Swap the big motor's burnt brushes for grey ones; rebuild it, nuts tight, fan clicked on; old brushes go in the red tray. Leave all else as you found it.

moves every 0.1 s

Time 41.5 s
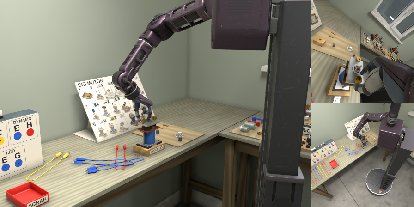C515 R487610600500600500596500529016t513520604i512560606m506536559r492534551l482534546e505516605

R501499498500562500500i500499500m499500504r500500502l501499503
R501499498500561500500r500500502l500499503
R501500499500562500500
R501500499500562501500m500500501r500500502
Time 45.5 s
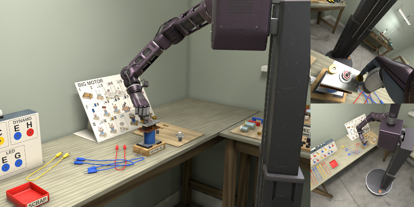C515 R486611600500600500560500420007t514526604i513553606m505538553r492535547l482535543e518521616

R500499497500438500500
R500499497501437500500
R501500497501438500500e478491479
R501500497501438500500i502487496r500501500
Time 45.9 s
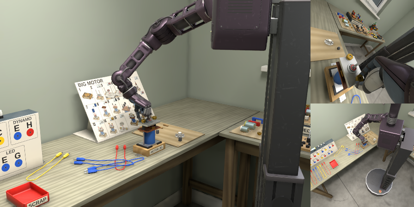C515 R486611600500600500600500496007t514526604i513553606m505538553r492535547l482535543e508520606

R501499497500438500500
R501499497500438500500
R501500498500438500500
R501500498500438500500
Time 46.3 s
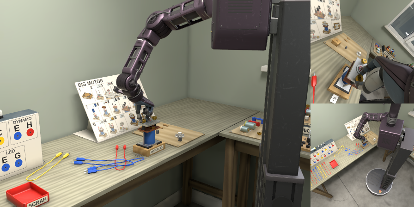C515 R487611600500600500566500575007t514526604i513553606m505538553r492536547l482535543e503514603

R501499498500442500500e498489503
R501499498500462500500
Rt499508498i501490497
R500499498500498501500t499503499i500497499
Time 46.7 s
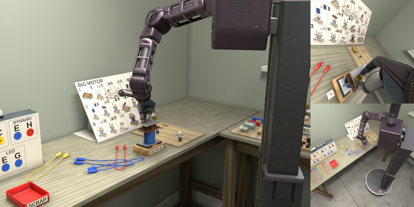C515 R487611600500600500526500596008t514526604i513554606m505538553r492536547l482535543e502511604

R500498497500505501500t500499500i500501500
R500497499500525500500t500497500i500503500
R500496500500547500500t500495500i500503500
R500496500500560500500
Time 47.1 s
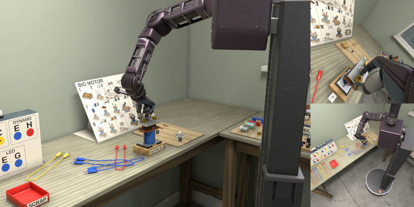C515 R487610600500600500556500583012t514523604i513557606m505538553r492536547l482535543e503513604

R500497500500563500500i500502500m500499503r500500501l500500501
R501498500500562500500m500499506r500497503l500499503
R501499499500562500500t499499500m500499506r500498505l501498503
R501499499500562500500m500500504r500499503l500499504e510507508
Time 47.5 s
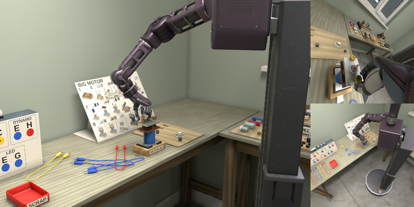C515 R486610600500600501600500507015t513521604i513559606m505536558r492533550l482534545e507518606

R501500499499561500500m500500504r500500502
R500500499500562501500m500500502r500500502l500500502
R502500499500561500500m500500502
R502499499499561500500r500500502l500500501
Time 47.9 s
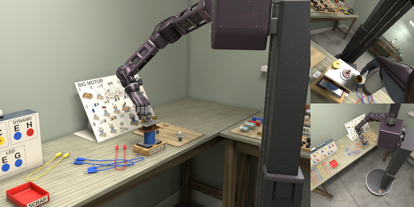C515 R486610600501600501561500421015t513520604i513559606m505536561r492533553l482533548e515520614

R502499498499562501500r500500502l500500501
R501499498500562501500
R501499498500562501500l501500501
R501499498500562501500
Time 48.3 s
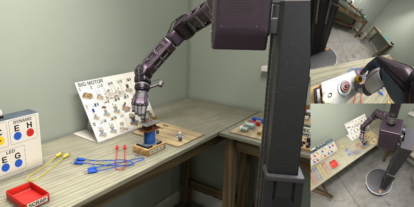C515 R486610601501600501476501403015t513520604i513559606m505536562r492533555l482533550e531517626

R501499498500561501500
R501499497499561501500
R500499496499562502500e506486507
R500499497500562501500e500494502
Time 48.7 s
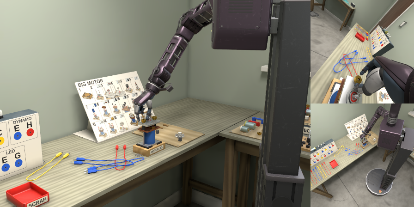C515 R486610600499600499410499457015t513520604i513559606m505536562r492533555l482533550e539512632

R501500498500562500500
R503502499500562499500
R502503498500561500500t500504500i500493499
R501503498501562500500e484526483
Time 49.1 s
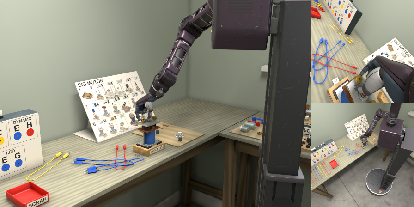C515 R487611601500600499409500542012t513522604i513556605m505536562r492533555l482533550e538517630

R500503497501558500500i500494500
R500502497501537500500t500503500i500495500
R500501497501515500500t500499500i500499500
Rt501503499i501494498
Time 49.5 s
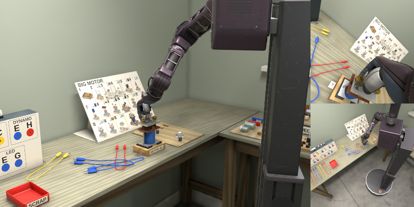C515 R487611600500600500437500577009t512523604i513554606m505536562r492533555l482533550e533525624

Rt501508498i502490497m500500498r500500498l500500498
Rt501511497i502488496m500500497
R500499498500487500500r500500497e503493505
R499499498500463500500t501511497i502488496m500500497l501500498
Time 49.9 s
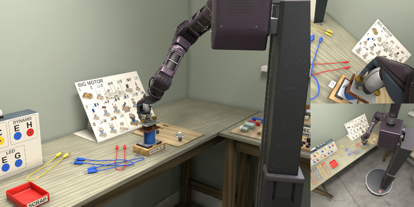C515 R486611600500600500427500569007t513525604i513552605m505536559r492533553l482533548e533524624

R499499499500445500500r500500498e516477518
R500499499500438500500m500500497r500500498l500500498
R500499498499438500500r500500498l500500498
R499499497499438500500
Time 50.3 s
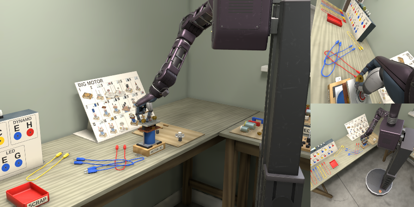C515 R486611600500600500401500489007t513525604i514552605m505536556r492533550l482533545e539515631

R500499497500437500500m500500498r500500498l500501498
R500499498500437500500
R500499498500438499500e492511493
R501500498500439499500m500501498r500501499l500501499
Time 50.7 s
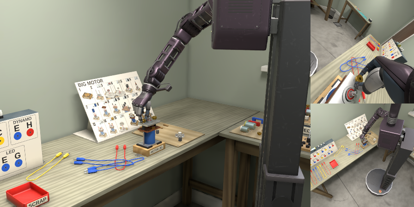C515 R486611600499600501437500422008t514524604i514552605m505536554r492533549l482534544e538515630

R501500498500438499500
R501499498499438499500
R501499498500437499500
R501500498500438499500r499501499
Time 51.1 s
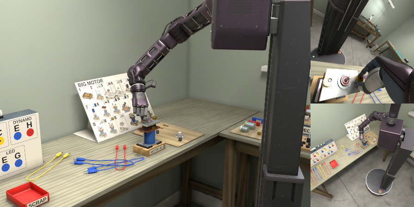C515 R486611600499600500521500402008t514525604i514553605m505537553r492534548l482535543e525521621

R501500498500438500500
R501499498500438500500e466500469
R501499498501438500500
R501499498501438500500
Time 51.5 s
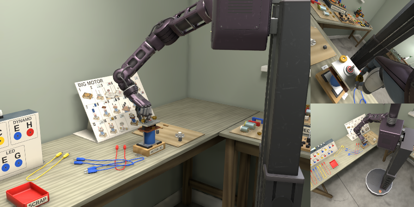C515 R487611600500600499593500464008t513525604i514553605m505537553r491535547l482535543e511521609

R501500499501438500500
R501500499501437500500
R501499499501437500500
R500499499501439500500
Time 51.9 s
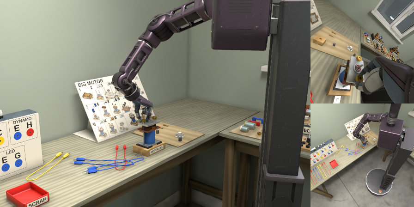C515 R487611600500600500591500540008t513525604i514553605m505537553r491535547l482535543e505517604

R500500499500438500500e490483495
R501500499500438500500
R501498498500452500500e500491505
R500496498500476500500
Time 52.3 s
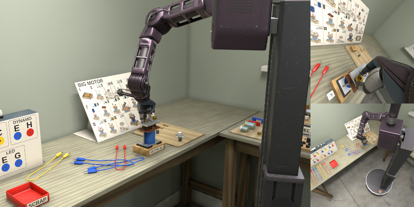C515 R487611600500600500528500596008t513525604i514553605m505537553r491535547l482535543e502511604

R500495499
hold
hold
hold
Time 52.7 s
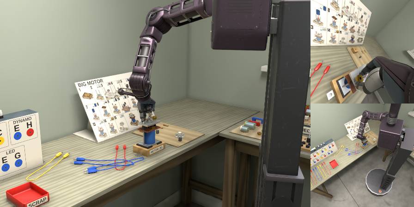C515 R487610600500600500527500596008t513525604i514553605m505537553r491535547l482535543e503510605

R501495498
R501490498
R501487499500502500500
R501486500500505500500
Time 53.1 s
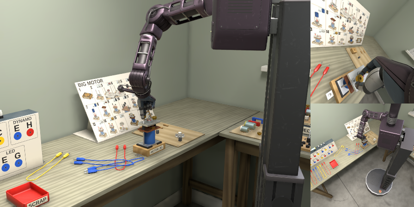C515 R487606600500600500529500596008t513525604i514553605m505537553r491535547l482535543e503508606

R502484502500516500500
R503483503501528500500
R506485506501542500500
R507488506500550500500e507496509
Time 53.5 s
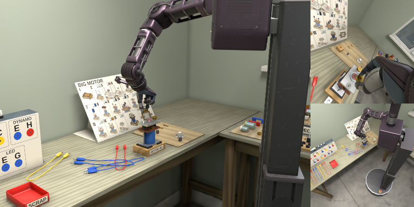C515 R488600602500600500568500573008t513525604i514553605m505537553r491535547l482535543e505506610

R507491507500554500500e507498509
R506493507500556500500t502510497i501488496r500501500e511502512
R507495507499557500500e517506517
R508496508499556500500
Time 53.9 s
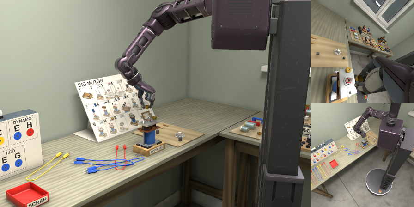C515 R490598605500600500599500512008t513525604i513552605m505537553r491536547l482535543e510506615

R508498508500555500500
R509499507500555500500
R508499507500555500500
R508500508499556500500
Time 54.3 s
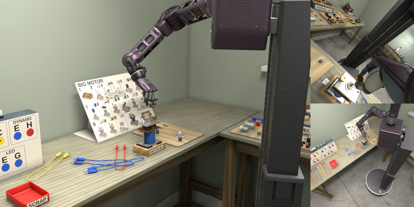C515 R494597609500600500571500430008t514525604i513552605m505537553r491536547l482535543e521508623

R508501508500557500500
R509502508500557500500
R509502508500556501500
R509502508500556501500
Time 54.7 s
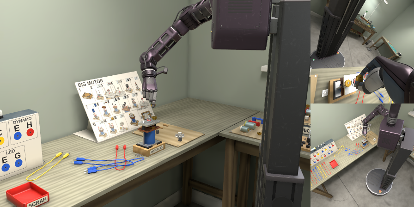C515 R497598613500600500498500400008t514525604i513552605m505537553r491536547l482535543e538507633

R509504508500556501500
R509505508500557501500
R509505508500556501500
R509506508500556500500
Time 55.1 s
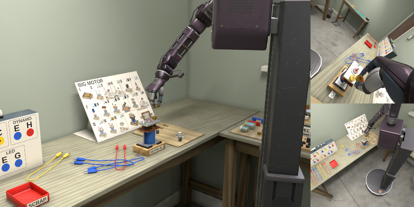C515 R500600617500600500426500433008t514525604i513552605m505537553r491536547l482535543e555505637

R509508508500555500500
R509509508500555501500e522506500
R510511509500556501500e517513498
R511513512500557500500e507515497
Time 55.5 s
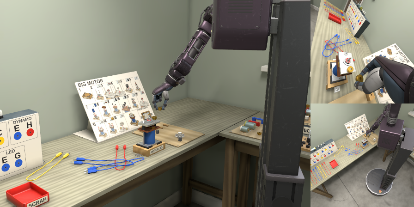C515 R504605622500600500400500507008t514525604i513552605m505537553r491536547l482535543e563506638

R510517512500556500500t500511497e495519495
R511523513501554500500e487524493
R513534515501546500500
R513543516501534500500
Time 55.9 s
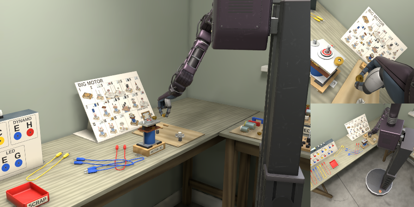C515 R510616629500600500429500570008t513525604i513552605m505537553r491536547l482535543e560515635

R512550514501518500500
R509552511501506500500
R506547506
R503538502e489529481
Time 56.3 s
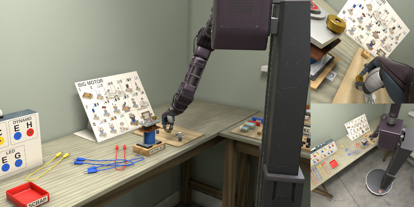C515 R513636633500600500437500577008t513525604i513552605m505537553r491536547l482535543e555530627

R501527499
R499518499500500500500
R500512499
R500508499
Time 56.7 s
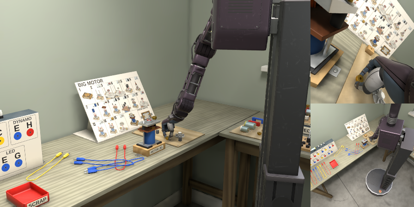C515 R514644633500600500437500577008t513525604i513552605m505537553r491536547l482535543e552537622

hold
hold
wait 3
Rt500506499i501494499
R500499499t500501500i500499500
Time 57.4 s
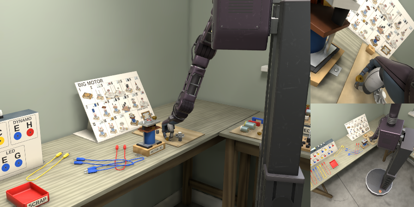C515 R514644633500600500437500577009t513524604i513552605m505537553r491536547l482535543e552538621

R500498499t500498500i500502500
R499497500t500497500i500504500
R499492499
R499485497
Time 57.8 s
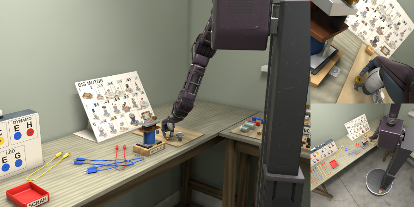C515 R513642633500600500437500577013t513521604i513556605m505537553r491536547l482535543e552537622

R495477492i500502500m500499504r500499503l500499503
R491472488m500500505
R486465482t500499500m500500505r500498504l501498503e498479513
R483459477i500501500m500500505r500499505l501499503e497476513
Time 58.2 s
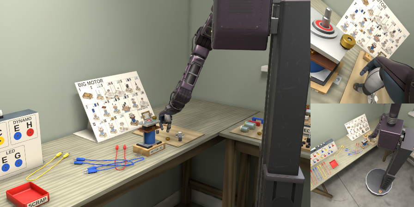C515 R509629628500600500437500577015t513521604i513558605m506537558r492534551l482533546e553529628

R482455475m500500504l500499503e498477512
R481455475m500499503l500500503e498480510
R482458476m500500502r500500502e497484507
R484462477e496487505
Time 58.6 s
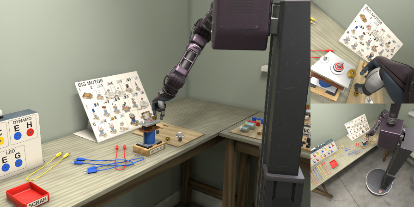C515 R502614619500600500437500577015t513520604i513559605m506536562r492534555l482533550e552521632

R487471482
R490480486
R494490492
hold
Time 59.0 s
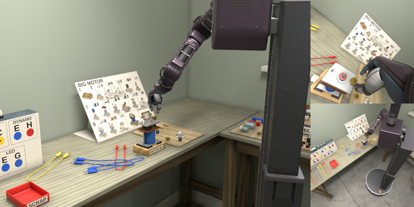C515 R498605613500600500437500577015t513520604i513559605m506536562r492534556l482533550e551518633

hold
hold
hold
R500506499
R500512499
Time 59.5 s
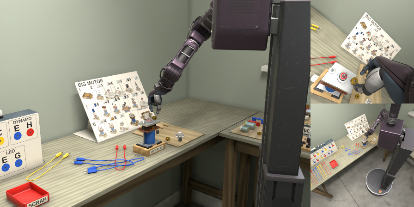C515 R498606614500600500437500577015t513520604i513559605m506536562r492534556l482533550e550519632

R500514499
R500512499t500504500i500495500
R500510499
R500507499t500504500i500494500
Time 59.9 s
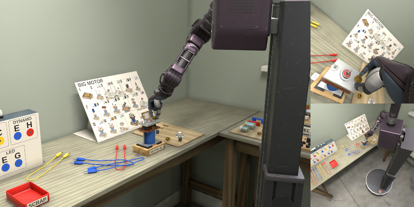C515 R498611614500600500437500577010t513523604i513555606m506536562r492534556l482533550e549522631

R500504499t500504500i500494500
Rt500499500i500498499
Rt500504499i501494498r500500499
Rt501508498i502490497m500500498r500500498l500500498
Rt501512497i502488496m500500497r500500497l501500498
Rt501511497
